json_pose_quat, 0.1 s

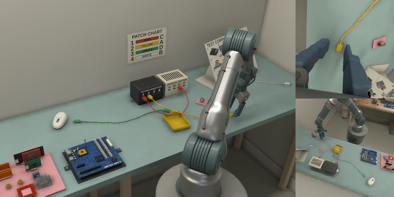R 489 -372 877, 23 6 -97, 93 26 24, 43. Base. Camera -792 472 1909, 79 -25 -56, -29 -96 2
{"arm": {"position": [0.489, -0.372, 0.877], "rotation": [0.074, 0.600, 0.791, 0.096], "gripper": 0.043}, "base": [0.000, 0.000, 0.000]}

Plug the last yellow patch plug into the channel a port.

{"arm": {"position": [0.488, -0.373, 0.875], "rotation": [0.073, 0.603, 0.788, 0.097]}}
